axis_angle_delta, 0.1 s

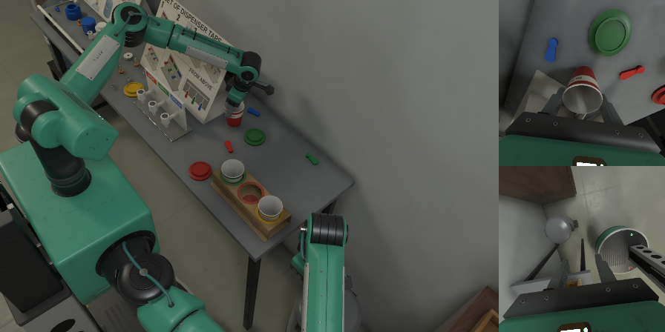R 404 -397 200, 0 1 -100, -100 0 0, 51. L 661 246 81, -12 23 -97, -87 -50 -1, 66. Base. Camera -11 -630 1189, 40 46 -79, 78 -62 4

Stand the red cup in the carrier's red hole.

right position: 0.0 0.0 0.0; rotation: -0.38 -0.93 -0.01 0.1
left position: -0.8 -1.5 3.1; rotation: 0.62 0.78 0.09 0.1; gripper: 6.3
base: 0.0 0.0 0.0
